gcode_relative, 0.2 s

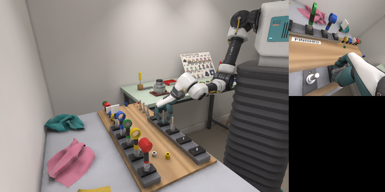R 502 -343 62, 1 1 -100, 49 -87 0, 14, tips 15 32 124, 24 61 125, 6 60 125, -10 42 57, -22 42 51. Base. Camera 1096 114 459, -67 -66 -34, -69 72 -4

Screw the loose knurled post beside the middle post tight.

G91 G1 X0.2 Y-0.2 Z-0.4 A0.1 B0.2 C-22.2 S0.0
